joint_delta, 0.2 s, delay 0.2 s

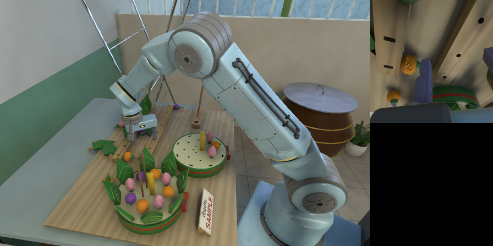R joints -22 39 -23 95 1 60 11, 592 61 70, -4 -2 -100, -57 -82 4, 60. Torso joints 441. Base. Camera 121 448 547, 47 -68 -56, -82 -57 1

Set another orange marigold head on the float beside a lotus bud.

R451522428480538544706500 B500500500
